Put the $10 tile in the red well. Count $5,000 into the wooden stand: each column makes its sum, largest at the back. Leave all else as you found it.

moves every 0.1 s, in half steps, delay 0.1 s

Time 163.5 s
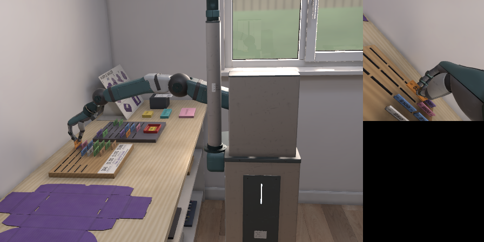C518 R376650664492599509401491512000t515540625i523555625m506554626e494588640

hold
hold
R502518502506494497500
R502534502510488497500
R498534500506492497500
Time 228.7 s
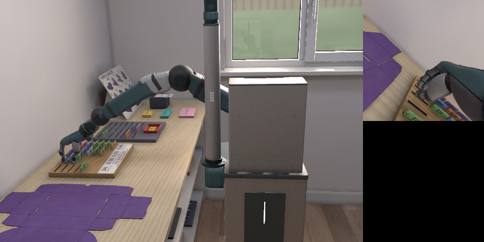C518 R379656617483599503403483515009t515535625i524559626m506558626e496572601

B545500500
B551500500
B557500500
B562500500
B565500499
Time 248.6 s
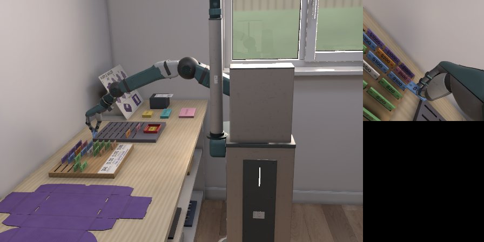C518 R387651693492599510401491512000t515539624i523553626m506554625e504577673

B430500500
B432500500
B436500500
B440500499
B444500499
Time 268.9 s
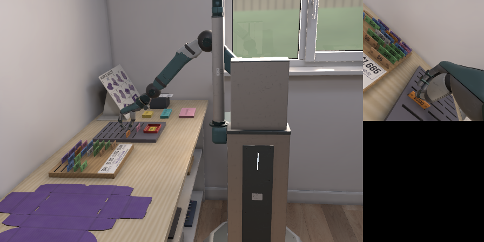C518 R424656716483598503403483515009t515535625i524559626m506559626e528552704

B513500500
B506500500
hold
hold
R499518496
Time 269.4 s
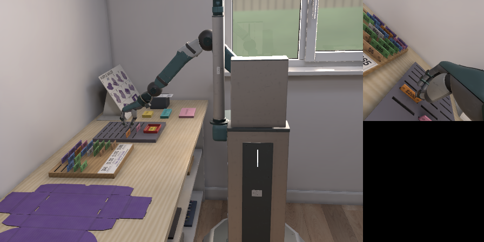C518 R425656723483598503403483515009t515535625i524559626m506559626e529552711

R499534492
R499534492500500500500
R499526496
R500514500500500500500
R500504500
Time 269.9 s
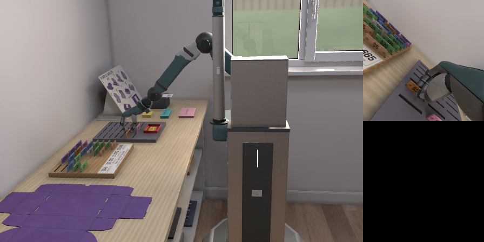C518 R425662721483598502403483514009t515535625i524559626m506559626e525555711

hold
Rt500506500i500494500m500494500
hold
Rt500506500i500493500m500494500
Rt501502499i499498499m500499499
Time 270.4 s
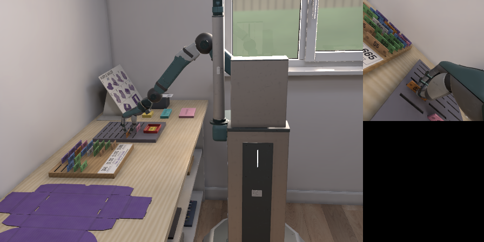C518 R425663721483598502403483514001t515539625i524555626m506554626e525555711

Rt501506498i499497498m500497498
Rt501508497i499497498
R500492500m500496498
R500480500i499496499
R496458503
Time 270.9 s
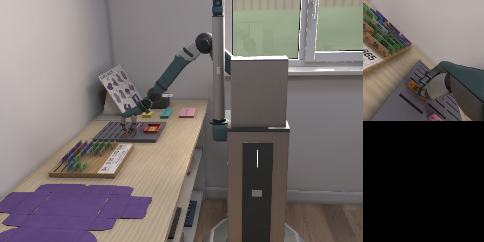C518 R425662721483599502403483514000t515540624i524554626m507554625e525555711

R489434508502500498500
R468440519503498495500
R442470533503498495500
R425496543503500493500
R420500548505500495500
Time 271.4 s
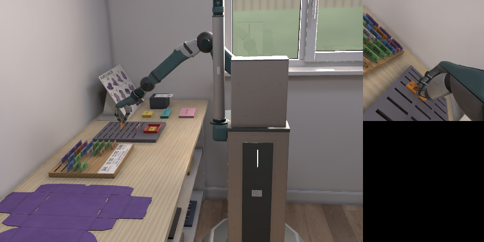C518 R418650725485599504402485513000t515539624i524553626m507554625e526554711

R422498548506498497500
R422500546506498497500
R420500546504500497500
R422500546504500497500
R439500537504500497500
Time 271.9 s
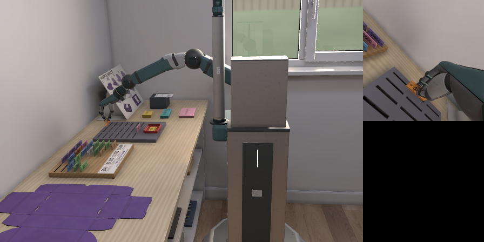C518 R394650739491599508401490512000t515539624i524553626m507554625e512574717

R470500518
hold
hold
R500500502
B499500500
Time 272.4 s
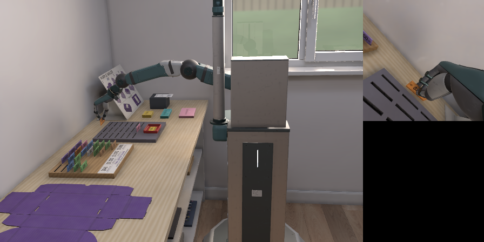C518 R388650743492599509401491512000t515539624i524553626m507554625e506587719

B493500500
B485500500
B476500500
B467500500
B459500500
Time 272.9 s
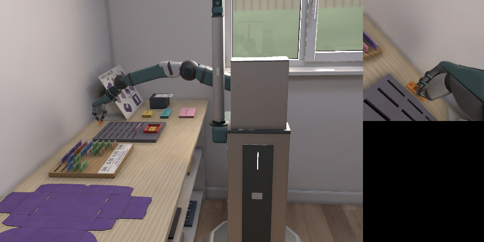C518 R387651735492599509401491512000t515539624i524553626m507554625e505587713

B453500500
B447500501
B442500501
B438500500
B434500500
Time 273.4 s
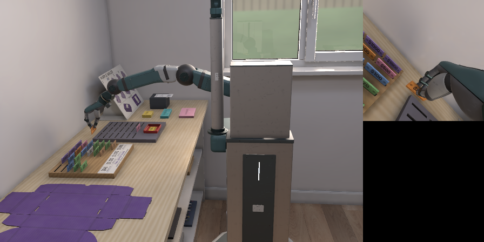C518 R383650707492599509401491512000t515539624i524553626m507554625e502587687

B431500500
B431500500
B431500500
B432500501
B434500501
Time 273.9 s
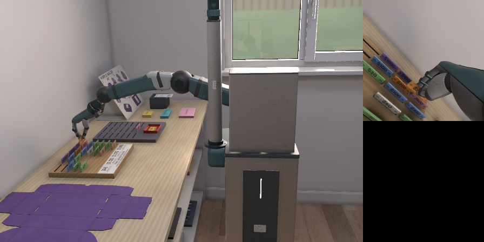C518 R377650669492599509401491512000t515539624i524553626m507554625e496587650

B437500500
B442500500
B448500500
B454500500
B461500500
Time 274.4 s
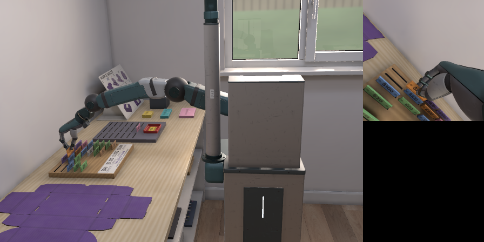C518 R373650637492599509401491512000t515539624i524553626m507554625e492587617

B468500500
B477500500
B485500500
hold
hold
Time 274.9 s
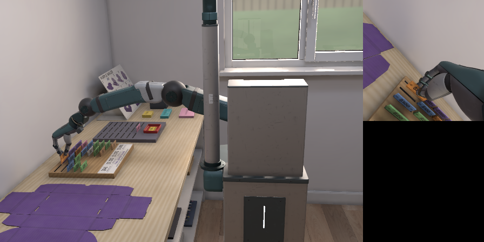C518 R371650624492599509401491512000t515539624i524553626m507554625e489587601

hold
R500500498500500500500
hold
hold
hold
hold
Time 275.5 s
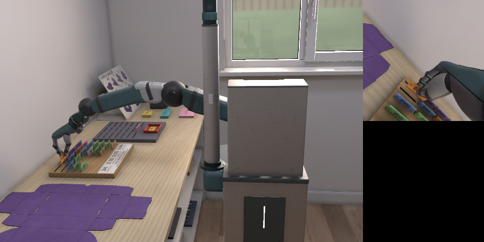C518 R371651624492599509401491512000t515539624i524553626m507554625e489587601

R500518502
R500534502
R498536502
R494526501
R492520501
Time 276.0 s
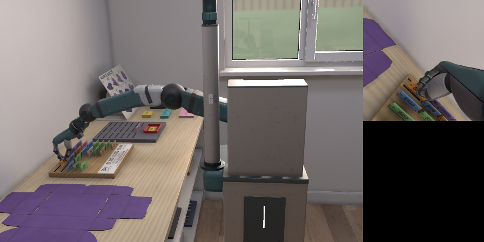C518 R370657624492599509401491512000t515539624i524553626m507554625e489589601

R492516499498502500500
R495512497
R497506496500500500500
R500510498
R502512498
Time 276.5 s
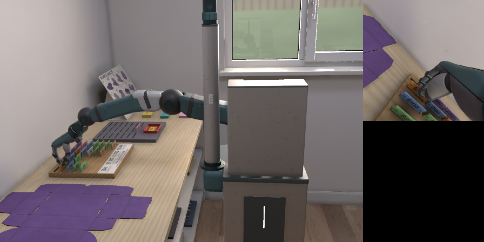C518 R369661624492599509401491512000t515539624i524553626m507554625e487595601

R502508500
hold
hold
hold
Rt500504499i500498499m500498499
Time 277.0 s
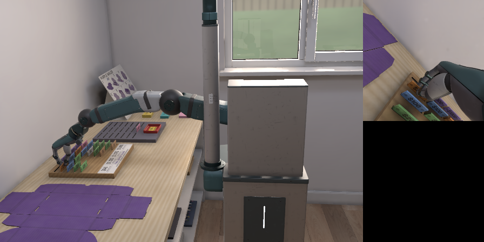C518 R369662624492599509401491512000t515539624i524553626m507554625e487595601

Rt501500500i500499500m500499500
Rt500498500i500502500m500502500
Rt500496500i500504500m500505500
Rt500496500i500505500
Rt500498500i500505500
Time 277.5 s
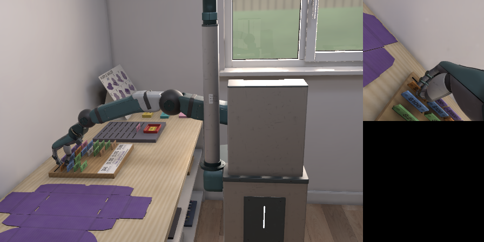C518 R369662624492599509401491512005t514536625i524556626m507557625e487595601

Ri500502500
Rt501500500
R500492500
R500478500m499500500
R515470492
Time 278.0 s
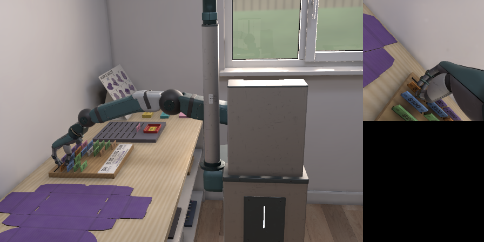C518 R369661624492599509401491512009t515535625i524559626m507559625e487595601

R546470479498500502500
R570476468499502504500
R585488462497502505500
R589498461497500505500
R589500461497500505500
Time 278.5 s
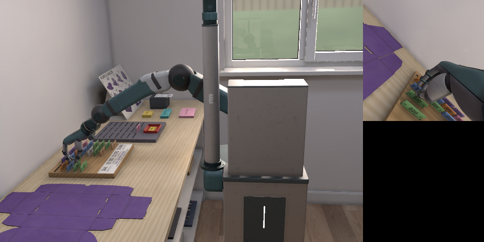C518 R385655617488599507402487513009t515535625i524559626m506559625e496571598

R591500459496500503500
R591502459496500503500
R589502459494502503500
R589502459494502503500
R568502468496500503500
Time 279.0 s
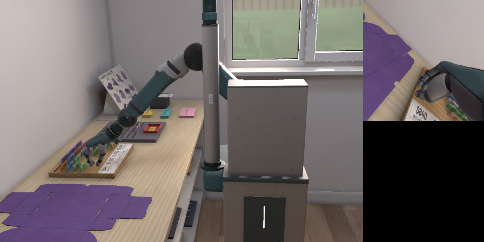C518 R409655606483599504403483515009t515535625i524559626m506559625e511552593

R532502483
R505502495
hold
hold
B502500500
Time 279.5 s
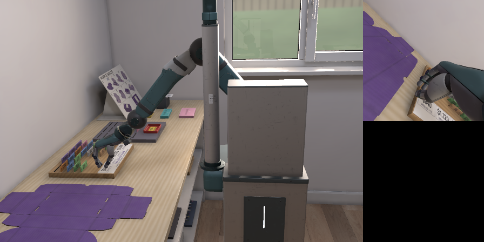C518 R416656603482598503403482515009t515535625i524559626m506559625e517548591

B507500500
B514500500
B522500500
B530500500
B537500500
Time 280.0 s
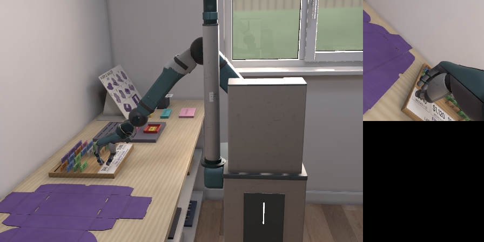C518 R417656610483598503403482515009t515535625i524559626m506559625e517548597

B543500500
B549500500
B555500500
B559500500
B563500500
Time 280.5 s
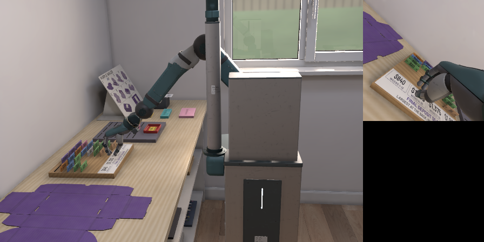C518 R420656636483598503403482515009t515535625i524559626m506559625e521548622

B566500500
B569500500
B570500500
B570500500
B571500500
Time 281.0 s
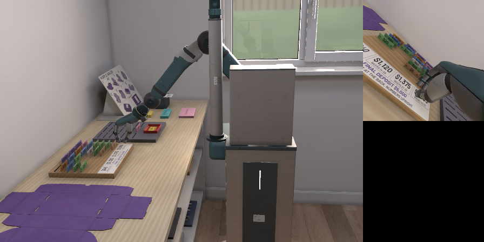C518 R426656673483598503403482515009t515535625i524559626m506559625e526548658

B570500500
B568500500
B564500500
B561500500
B557500500
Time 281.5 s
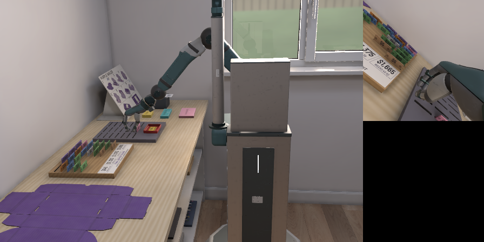C518 R431656710483598502403482515009t515535625i524559626m506559625e531548695

B552500500
B546500500
B540500500
B533500500
B526500500
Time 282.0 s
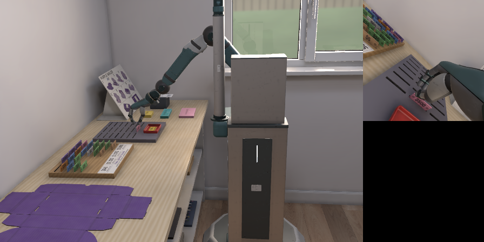C518 R434656736483598502403482515009t515535625i524559626m506559625e535548723

B518500500
B510500500
hold
hold
hold
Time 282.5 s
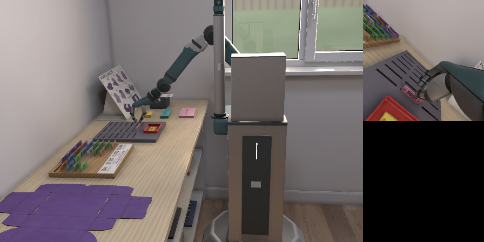C518 R435656742483598502403482515009t515535625i524559626m506559625e536548731

hold
R500518500
R502534500
R502536500
R500526500
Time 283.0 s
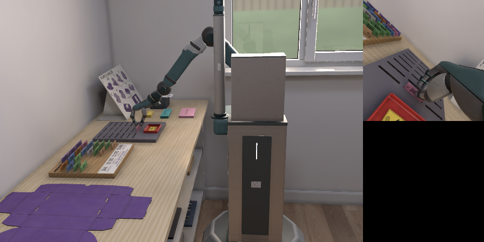C518 R436660742483598503403482515009t515535625i524559626m506559625e534550731

R500514500
hold
hold
Rt500506500i500494500m500495500
hold
Rt500506500i500493500m500495500
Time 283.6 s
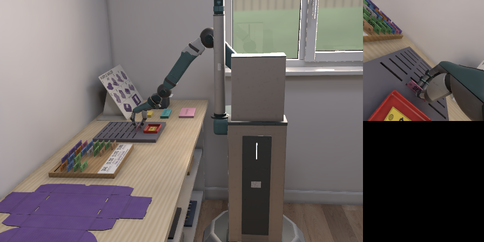C518 R436663742483598503403482515007t515536625i524558626m506558626e532551732

Rt500502499i499498499m500499499
Rt500506497i499497498m500498498
Rt501508497i499497498m500497498
R500498500
R500486500i499496499
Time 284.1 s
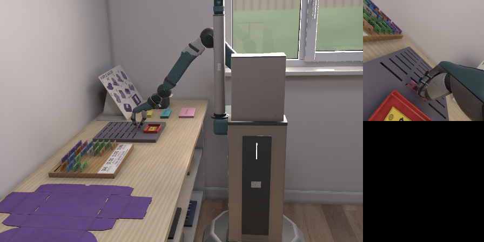C518 R436663742483598503403482515000t515540624i524554625m506554625e532551732

R498470500t501506498
R490446503500500498500
R475432512501500496500
R447454524503498495500
R422484535503498495500
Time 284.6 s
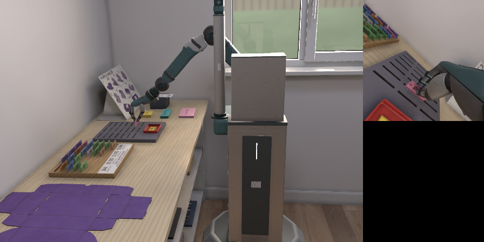C518 R433652743484599503402484514000t515540624i524553626m506554625e536548731

R411500541503500495500
R411500541504500497500
R411498541504498497500
R411500541504498497500
R409502543504500497500
